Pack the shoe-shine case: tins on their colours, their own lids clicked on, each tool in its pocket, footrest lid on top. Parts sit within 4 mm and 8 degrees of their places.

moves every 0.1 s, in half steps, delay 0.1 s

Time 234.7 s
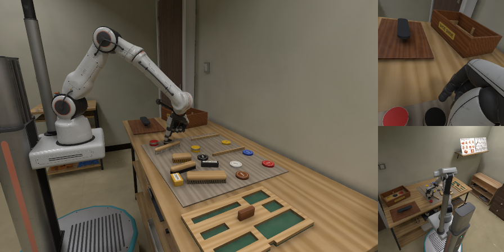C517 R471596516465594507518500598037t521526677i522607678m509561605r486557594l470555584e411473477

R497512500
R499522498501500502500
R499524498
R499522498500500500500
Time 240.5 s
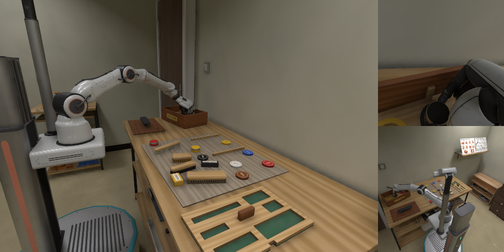C517 R497596650505593536599500486028t521534676i521600678m509564589r485561579l469559572e404511544

hold
R500498497
hold
R499502496
R499504496
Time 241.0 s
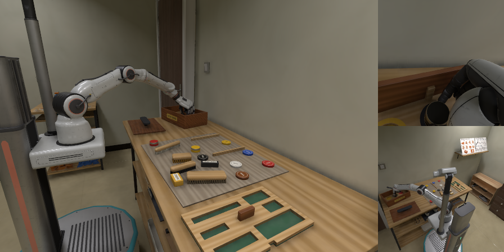C517 R497597650505593536599500486028t521534676i521600678m509564589r485561579l469559572e404511544

R499508496t500515497i503485497
R499510496
hold
hold
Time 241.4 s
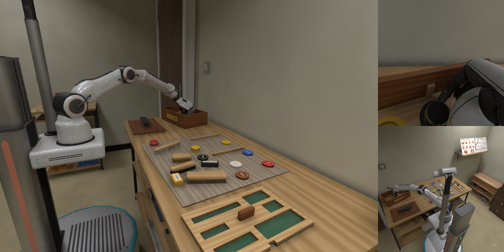C517 R497599650505593536599500486027t520534676i522600678m509564589r485561579l469559572e404511545

Rt501509498i501491498
R499498498t500501500i500498500
Rt500499500i500501500
Rt500498500i500501500
Rt500498500i500502500
Rt500497500i500502500
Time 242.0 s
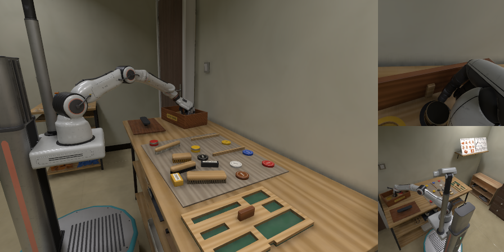C517 R497599650505593536599500486030t520532676i522603678m509564589r485561579l469559572e404511545

Rt500495500i500504500
Rt500494500i500501500
R500496497
R500484497t500495500i499500500m500498507r501500504l500498505
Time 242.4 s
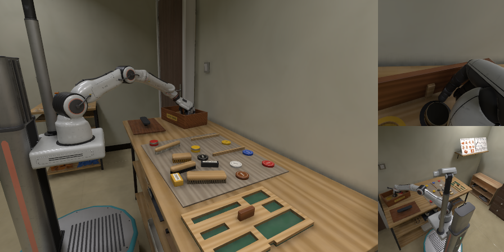C517 R497599650505593536599500486035t520528676i522606678m509564589r485561579l469559572e404511545

R501470494m500499508r501498505l499498504
R505446486t501499500i500502500m500500508r501497510l500497508
R513428478t501501500m499500508r500499506l500499504
R522420463i500501500m499499507r499500505l501500502
